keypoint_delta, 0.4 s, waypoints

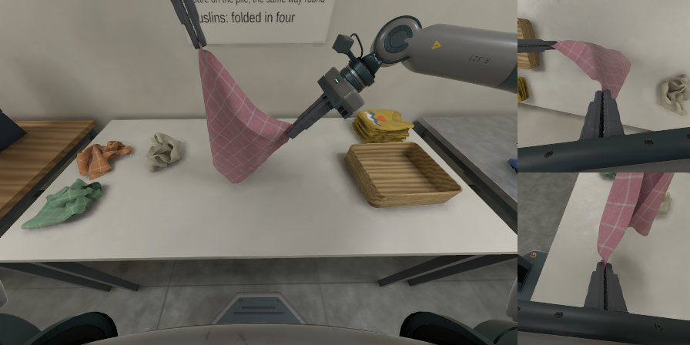R 91 291 400, -65 76 -3, -5 0 100, 2. L -124 94 444, 19 97 15, -94 22 -24, 3. Base. Head 0 49. Camera 576, 0 75 66, 100 0 0

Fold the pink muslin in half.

R508480517513510499513510508 L490509514504501495509497506 B500500500 E500499
